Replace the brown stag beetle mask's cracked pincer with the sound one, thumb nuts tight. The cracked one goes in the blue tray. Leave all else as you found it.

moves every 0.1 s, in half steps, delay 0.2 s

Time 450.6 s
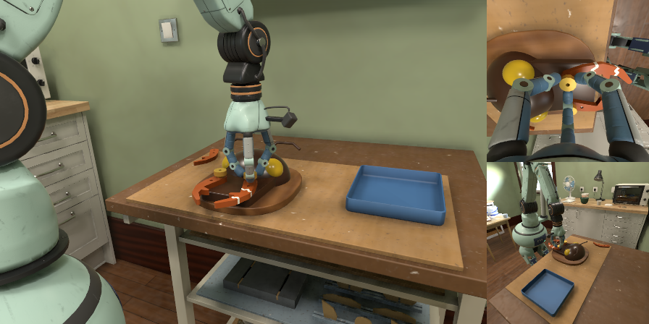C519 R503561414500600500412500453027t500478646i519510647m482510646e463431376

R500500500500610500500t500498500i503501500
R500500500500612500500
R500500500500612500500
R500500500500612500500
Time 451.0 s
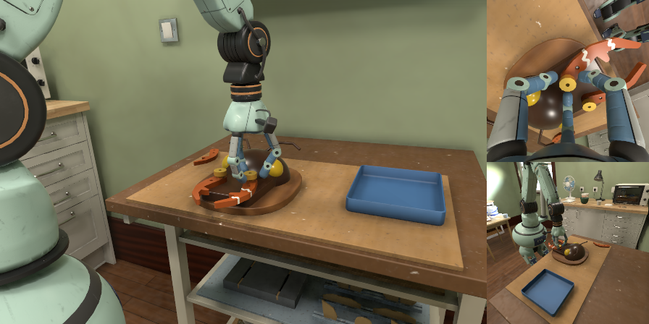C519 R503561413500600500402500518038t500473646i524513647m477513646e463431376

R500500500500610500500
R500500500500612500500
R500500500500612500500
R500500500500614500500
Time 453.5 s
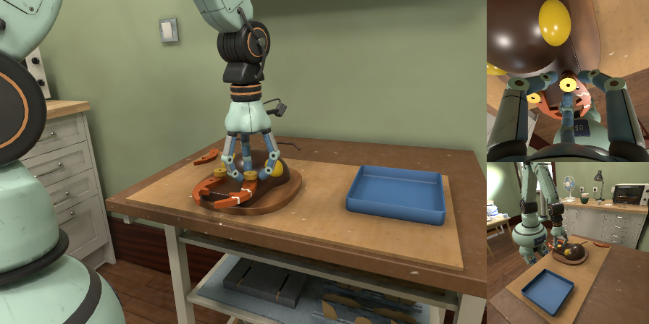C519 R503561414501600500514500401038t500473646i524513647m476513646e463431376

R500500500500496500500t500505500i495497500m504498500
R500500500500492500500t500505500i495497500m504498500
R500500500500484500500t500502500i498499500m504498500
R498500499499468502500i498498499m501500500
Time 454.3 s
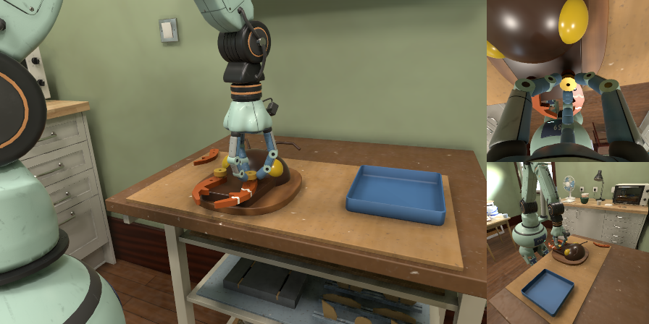C519 R503561413500600500545500411023t500481647i517511647m483509646e463431376

R500500500500384500500t500515492i481486487m518490489
R500500500500386500500i481486488m519491489
R500500500500384500500
R500498500500384500500
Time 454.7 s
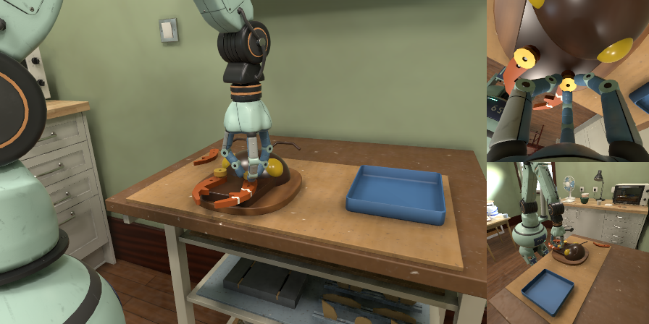C519 R503561413500600500597500475021t500482646i515511646m483509646e463431376

R500498500500384500500
R500498500500384500500t500515493i482485488
R500498500499382502500
R500500500499384502500
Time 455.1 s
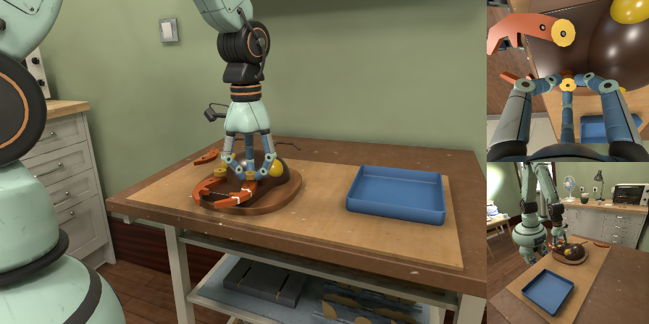C519 R503561413501600500581499558021t500482646i515511646m483509646e463431376

R500500500500384500500
R498498499500386500500
R498498499500384500500
R500500500500382500500
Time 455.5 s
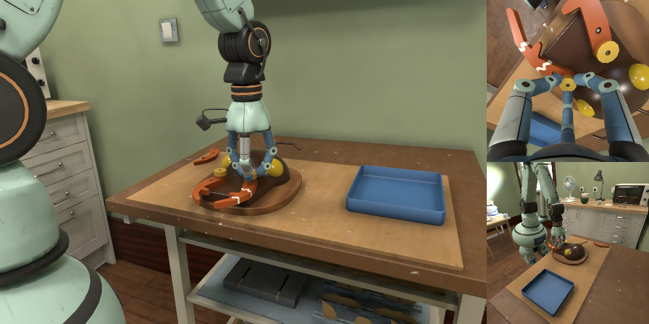C519 R503561413500600500508500600021t500481646i516510646m484509646e463431376

R498498499500382500500
R498498499500382500500
R500500500500384500500
R500498500500386500500i483485489m518492490
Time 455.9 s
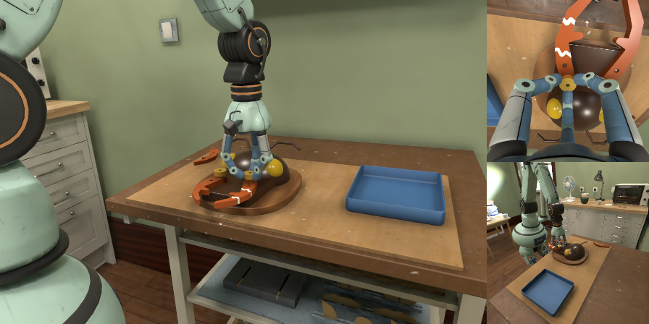C519 R503561413500600500428500569021t500481646i516510646m484509646e463431376

R498498499500384500500
R500500500500384500500
R500500500500392500500
R500498500500434500500
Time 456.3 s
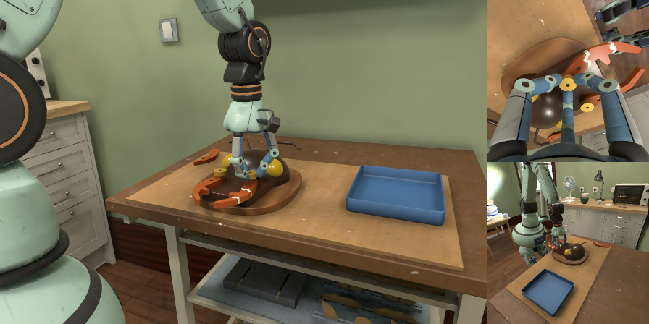C519 R503561414500600500401500489021t500481646i516509646m484509646e463431376

R500498500500476500500
Rt500513494i484487490m515492492
Rt500511495i487489492m512494494
Rt500508497i490491495m509495496
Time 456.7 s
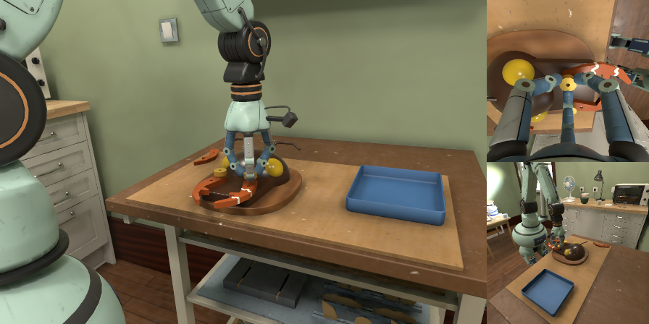C519 R503561414500600500413500451022t500481646i517509647m484509646e463431376

Rt500503499i497497499m503498499
Rt500499500i501500500m499500500
R500500500500504500500t500497500i502501500m498502500
R500500500500514500500t500495499i504502499m496503499
R500500500500552500500t500493500i506504499m494504500
R500500500500592500500t500495500
R500500500500610500500i503502500
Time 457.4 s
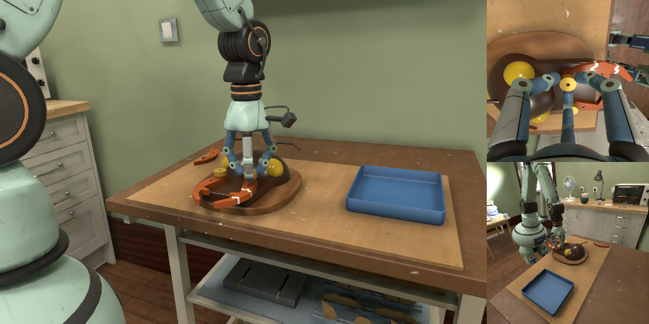C519 R503560414500600500408500460029t500477646i520511647m481511646e463431376

R500500500500616500500
R500500500500616500500
R500500500500614500500
R500500500500614500500
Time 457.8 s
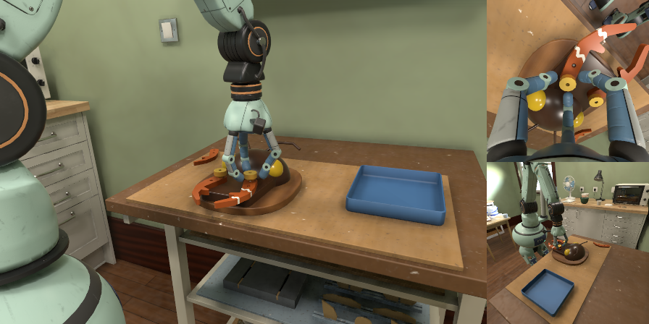C519 R503560414500600500409500540038t500473646i524514646m477514646e463431376

R500500500500614500500
R500500500500612500500
R500500500500614500500
R500500500500614500500
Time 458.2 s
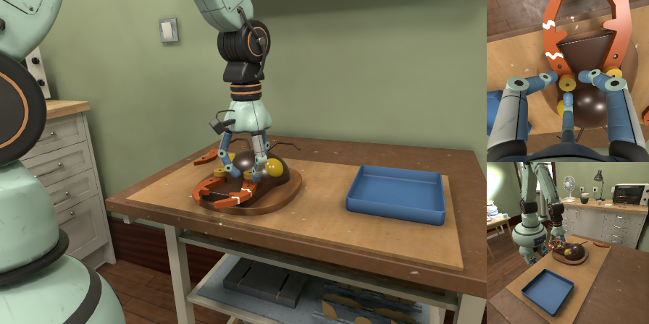C519 R503560414500600500471500596039t500473646i524514646m477514646e463431376

R500500500500616500500
R500500500500616500500
R500502500500616500500
R500502500500616500500
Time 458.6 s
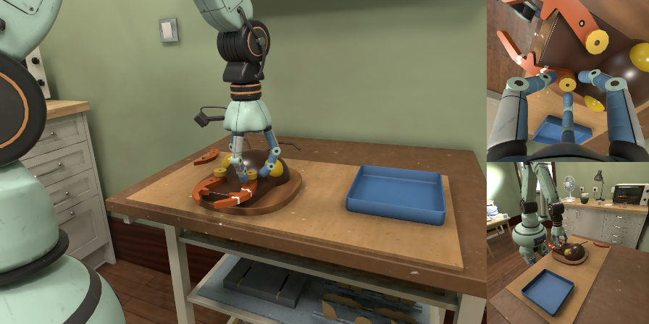C519 R503560414501600500554500584039t500473646i524514646m477514646e463431376

R500500500502614501500
R500498500502614501500
R500500500500614500500
R500500500500616500500
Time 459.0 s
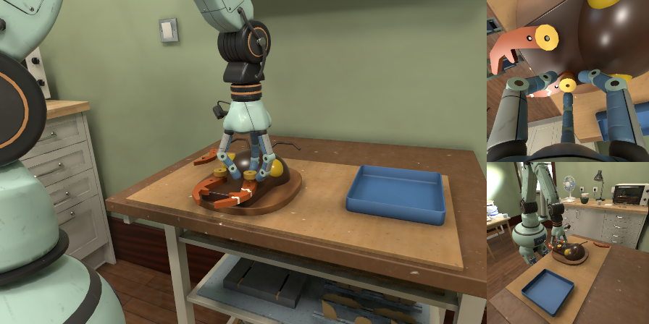C519 R503561414500600500597500523039t500473646i524514646m477514646e463431376

R500500500500616500500
R500500500500614500500
R500500500500614500500
R500500500500616500500
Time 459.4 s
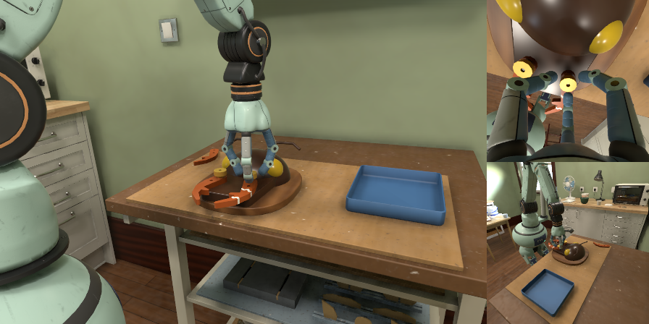C519 R503561414500600500574500433039t500473646i524514646m477514646e463431376

R500500500500608500500
R500500500498568499500
R498500499498524499500
hold
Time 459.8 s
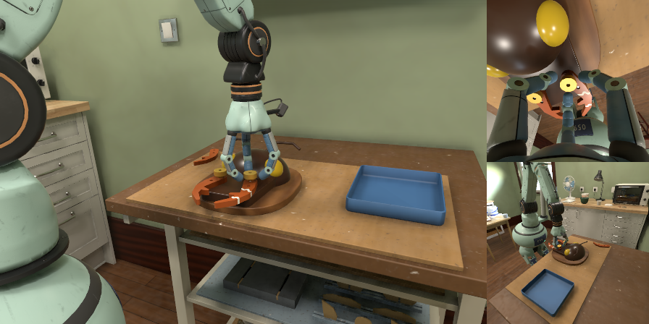C519 R503561414500600500503500400039t500473646i524514646m477514646e463431376

R500500500
Rt500504500i496498500m503498500
hold
Rt500504500i496498500
R500500500500498500500t500504500i496498500m503498500
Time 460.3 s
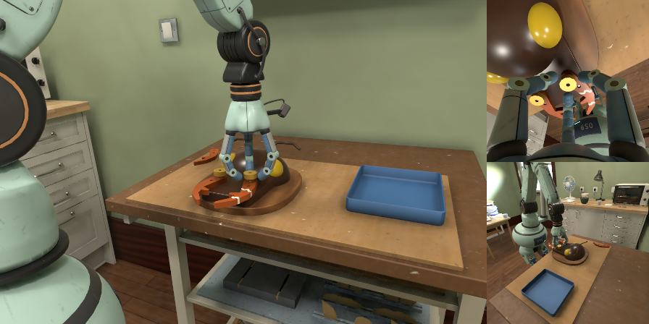C519 R503561413500600500499500400035t500475646i522513646m478513646e463431376

R500500500500496500500t500504500i496498500m503498500
R500500500500492500500t500504500i496498500m503498500
R500500500500484500500t500504500i496498500m503498500
R500500500500468500500t500499500i501500500m503498500
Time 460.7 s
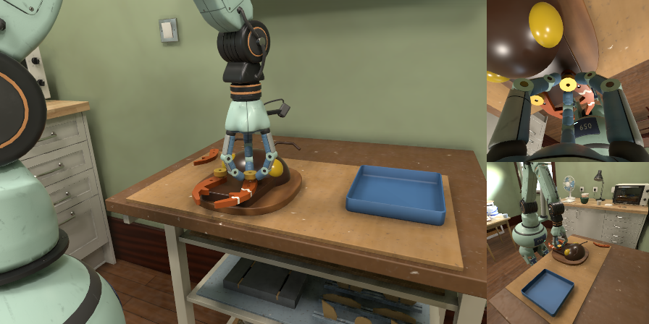C519 R503561413500600500501500400026t500479646i518511647m481511646e463431376

R500500500500450500500t500501499i499499499m500501500
R500500500500424500500t500507497i492494496m507496497
R500500500500402500500t500513495i485490492m513493493
R500500500500392500500t500514494i483489491m517491491
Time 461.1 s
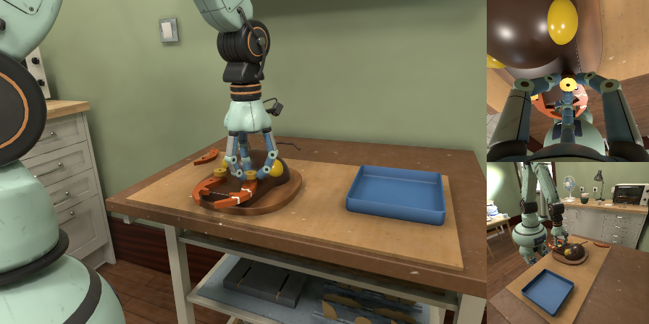C519 R503560414501600500531499405026t500479647i518511647m482510647e463431376

R500500500499390502500t500514493i482488490m518491490
R500500500499392502500t500516493i481487489m520491489
R500500500500390500500
R498498499500390500500t500515493
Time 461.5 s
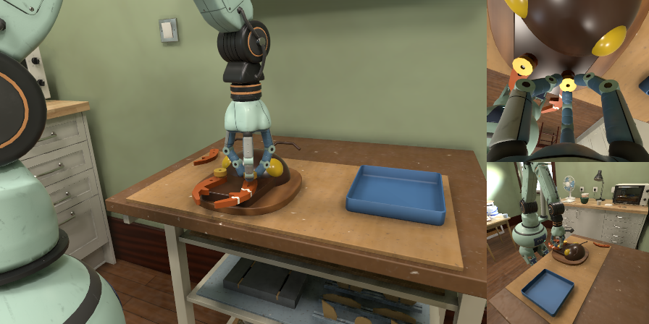C519 R503561414500600499590500457022t500482646i515511646m483509646e463431376

R500498500500390500500m521491489
R501500498500390500500
R500500500500390500500
R500500500499390502500
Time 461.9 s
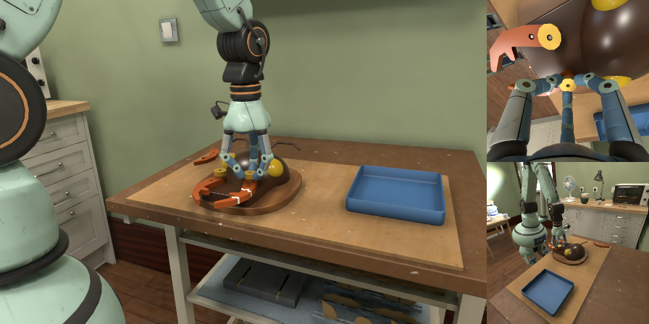C519 R503561414501600500593500537021t500482646i515511646m483509646e463431376

R500500500499390502500i482486489
R500500500500392500500
R500500500500390500500
R500500500500392500500
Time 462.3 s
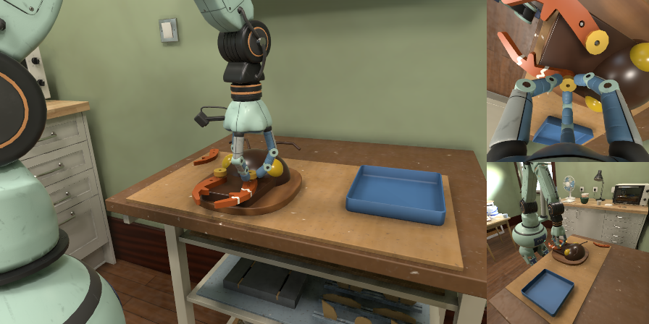C519 R503561413500600500535500594021t500482646i515510646m483509646e463431376

R500500500500390500500
R499500502500390500500
R499500502500392500500
R499500502500390500500m521492489
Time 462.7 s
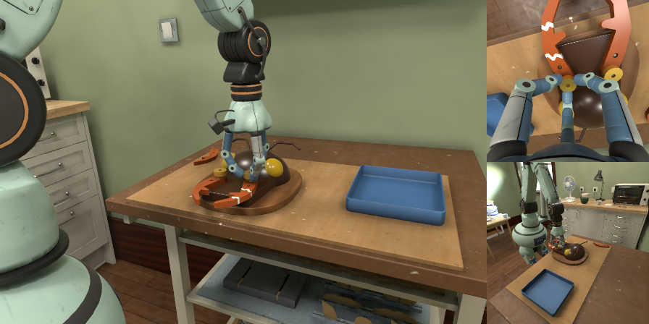C519 R503560413500600500455500590021t500482646i515510646m483509646e463431376

R500498500500390500500
R500498500500390500500
R499498502500390500500
R497496501500392500500
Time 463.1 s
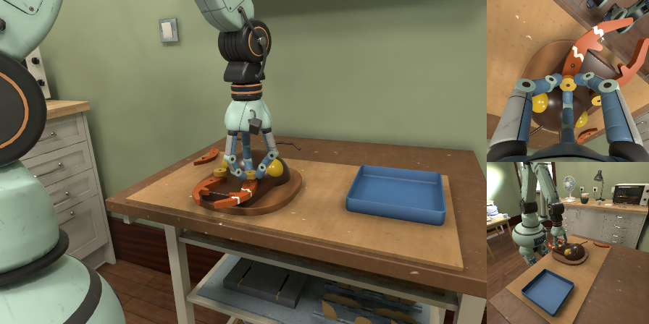C519 R503560413500600500404500528021t500482646i516510646m483509646e463431376

R498496499500396500500
R498496499500434500500
hold
R500500500t500513494i483489490m516492491
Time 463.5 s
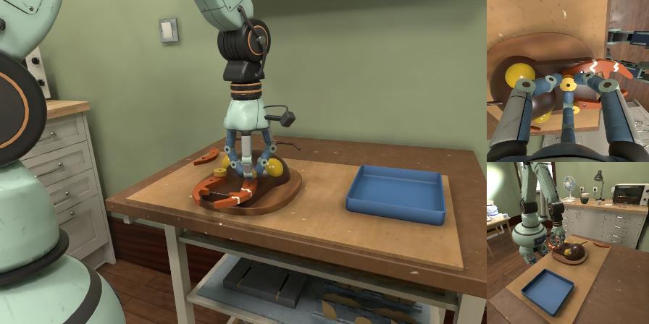C519 R503560413500600499411500454021t500482646i517509647m484510646e463431376

Rt500511495i486491492m513494493
hold
hold
R500482500
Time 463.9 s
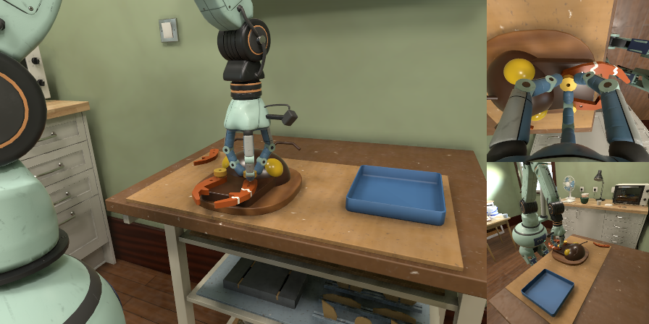C519 R503560413500600500413500451022t500482646i517509647m484510646e463431376

R501464498500504500500
R508460491500524500500
R515468481500550500500
R525480473500578500500i484491491m514492493
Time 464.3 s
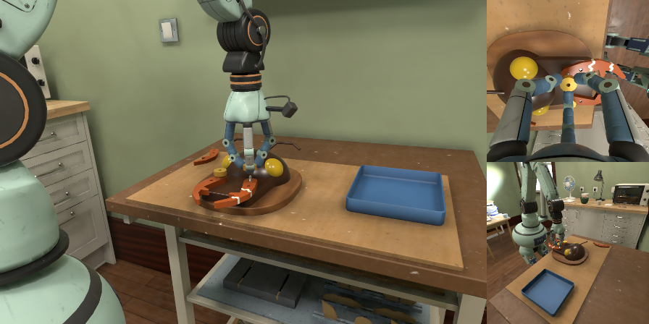C519 R503555413500600500411500454022t500482646i517509647m484510646e461429374

R529494466500598500500t500513494i482490490m515491492
R534502462500608500500t500515493i480489488m517490490
R532504461500608500500i480488488m519490489
R533504459500610500500
